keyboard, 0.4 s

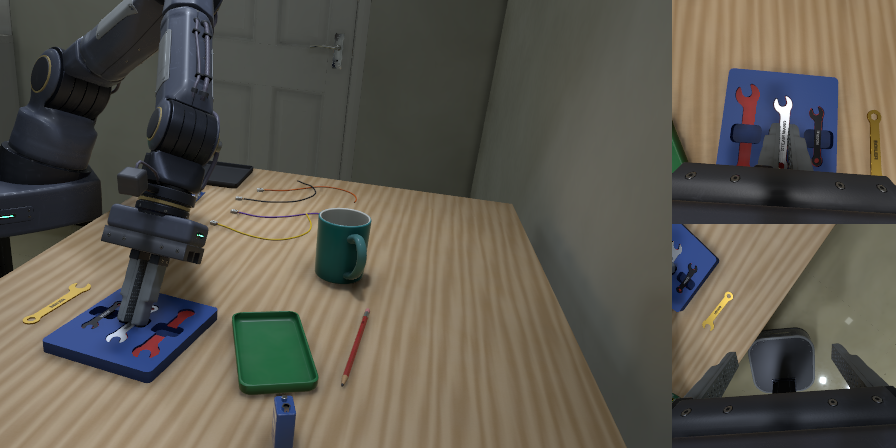R -462 200 587, 0 100 0, -84 0 -54, 110. L -204 361 590, -15 88 -45, -95 0 30, 9. Camera 386, 4 36 93, 100 -10 0

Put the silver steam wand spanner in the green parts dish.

L> d4 r22 q1 x9
